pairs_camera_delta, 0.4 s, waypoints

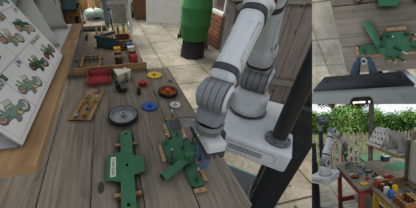R 132 163 588, 0 82 57, -22 -56 80, 21. Base. Camera 568, 0 -82 -57

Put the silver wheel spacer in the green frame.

position x=-5 y=+0 z=-1 grip=-21 | base forward=+0 left=+0 turn_left=+0.0
